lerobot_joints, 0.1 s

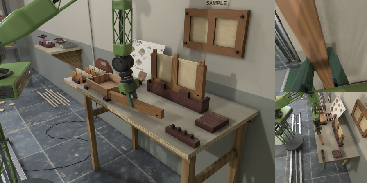R joints -2 55 127 -133 17 12, 720 -28 40, 17 -21 -96, 83 56 3, 28. Torso joints 816. Base. Camera 512 -1160 609, 18 90 -39, 98 -21 -3
{"j1.pos": -2.2, "j2.pos": 54.9, "j3.pos": 127.5, "j4.pos": -133.2, "j5.pos": 17.4, "j6.pos": 12.0, "grip.pos": 27, "t1.pos": 815.6, "forward.pos": 0.0, "left.pos": 0.0, "turn_left.pos": 0.0}

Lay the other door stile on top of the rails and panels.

{"j1.pos": -3.3, "j2.pos": 51.3, "j3.pos": 127.0, "j4.pos": -129.6, "j5.pos": 18.4, "j6.pos": 8.7, "grip.pos": 0, "t1.pos": 815.7, "forward.pos": -0.1, "left.pos": 0.1, "turn_left.pos": 0.0}
